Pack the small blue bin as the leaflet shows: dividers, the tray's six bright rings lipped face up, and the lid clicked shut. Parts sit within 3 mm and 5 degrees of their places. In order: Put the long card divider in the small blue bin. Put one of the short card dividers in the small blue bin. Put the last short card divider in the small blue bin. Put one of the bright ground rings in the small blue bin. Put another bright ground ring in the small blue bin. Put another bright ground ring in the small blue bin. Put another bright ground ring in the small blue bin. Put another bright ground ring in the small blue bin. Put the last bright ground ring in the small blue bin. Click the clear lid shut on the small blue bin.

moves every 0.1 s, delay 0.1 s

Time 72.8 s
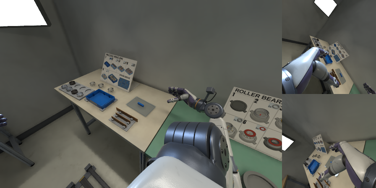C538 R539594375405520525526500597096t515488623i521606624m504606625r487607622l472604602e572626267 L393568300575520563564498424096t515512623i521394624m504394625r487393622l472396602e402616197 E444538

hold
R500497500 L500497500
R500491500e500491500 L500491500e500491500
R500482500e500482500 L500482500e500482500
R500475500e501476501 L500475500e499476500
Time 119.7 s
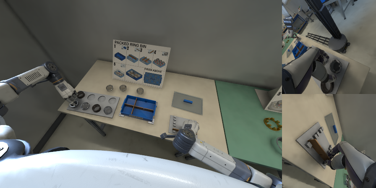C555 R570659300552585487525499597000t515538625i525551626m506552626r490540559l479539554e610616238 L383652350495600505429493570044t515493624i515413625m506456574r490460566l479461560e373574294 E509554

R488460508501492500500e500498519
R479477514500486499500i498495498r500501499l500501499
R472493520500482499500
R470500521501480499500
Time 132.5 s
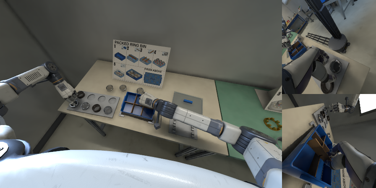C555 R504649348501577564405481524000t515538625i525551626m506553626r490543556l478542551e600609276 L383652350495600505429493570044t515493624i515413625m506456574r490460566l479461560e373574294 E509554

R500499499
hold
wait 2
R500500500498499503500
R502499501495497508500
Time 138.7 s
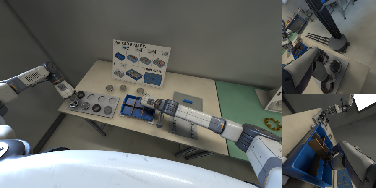C555 R504656348490584553407474525000t515538625i524551625m506553626r490543556l478542551e602606278 L383652350495600505429493570044t515493624i515413625m506456574r490460566l479461560e373574294 E509554

L513498501502498498500t500488500i500512500
R500499499 L527497502504495497500
L542496503507492495500t500489500i500511500
L551495505509491494500t500491500i500512500
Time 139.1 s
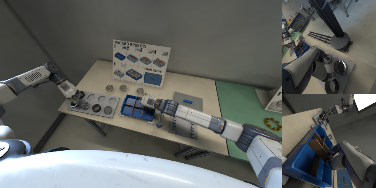C555 R504656347490584553407474525000t515538625i524551625m506553626r490543556l478542551e602606278 L390652351497600508426492567029t515484625i515423626m506456574r490460566l479461560e372573292 E509554

L555494505509490493500t500492500i500505500
L557494505509490492500t500492500i500506500
L557494505509489492500t500497500i500504500
L558494506510489492500t500498499i500504499e498499497
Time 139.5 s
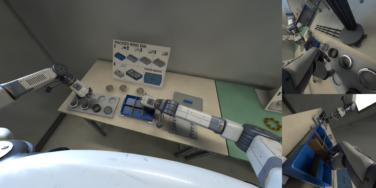C555 R504656347490584553407474525000t515538625i524551625m506553626r490543556l478542551e602606278 L413649354505598521417492555016t515474625i515431626m506456574r490460566l479461560e370573288 E509554

L557494506510489492500t501487496i502515496m500500498r500500498l500500498
L558495505510490492500t500495499i500506499m500500499r500500499l500500499
L558495505510490492500t501489497i501511497m500500497r500500497l500500498
L557495505509490493500t499506502i498492502m500500501r500500501l500500501
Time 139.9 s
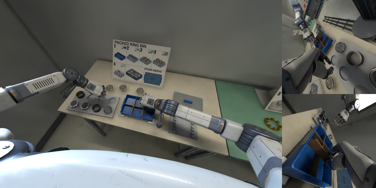C555 R504655347490584553407474525000t515538625i524551625m506553626r490543556l478542551e602606278 L436647357510593535409495541003t516467623i516441624m506456573r490460565l479461558e370574288 E509554

L555497505508491493500
L552499504507492494500e512512513
L546503504506494496500e514512515
L542506503504496497500i500499500e516512517
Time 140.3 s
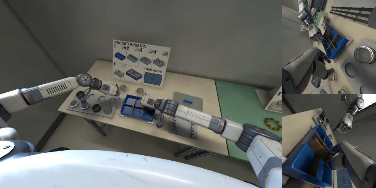C555 R504656347490584553407474525000t515538625i524551625m506553626r490543556l478542551e602606278 L458646359512588546404499528011t515472624i515435625m506456574r490460566l478461559e373578291 E509554

L535508501
L529508501501500499500
L517506501
hold
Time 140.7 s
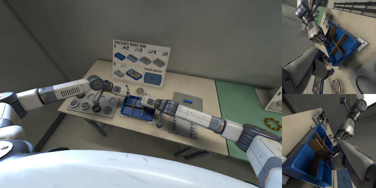C555 R504656347490584553407474525000t515538625i524551625m506553626r490543556l478542551e602606278 L471649360513587548404500527012t515472624i515434625m506456574r490460566l478461559e380583298 E509554

L501500499
hold
L500500499
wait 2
L500506499
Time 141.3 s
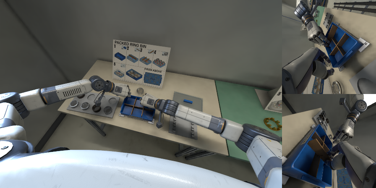C555 R504656347490584553407474525000t515538625i524551625m506553626r490543556l478542551e602606278 L472649360513587548404500527012t515472624i515434625m506456574r490460566l478461559e381584298 E509554

L500512499
L500515499
L500515499
L500515499
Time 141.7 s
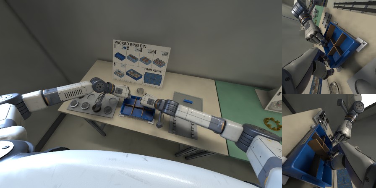C555 R504656347490584553407474525000t515538625i524551625m506553626r490543556l478542551e602606278 L472653360513587548404500527012t515472624i515434625m506456574r490460566l478461559e382586298 E509554

L501513498
L500508499
hold
hold
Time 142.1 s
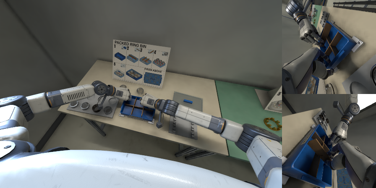C555 R504656347490584553407474525000t515538625i524551625m506553626r490543556l478542551e602606278 L472658359513587548404500527012t515472624i515434625m506456574r490460566l478461559e383588298 E509554

Lt500495500i500504500
hold
Lt500495500i500504500
Lt500496500i500505500
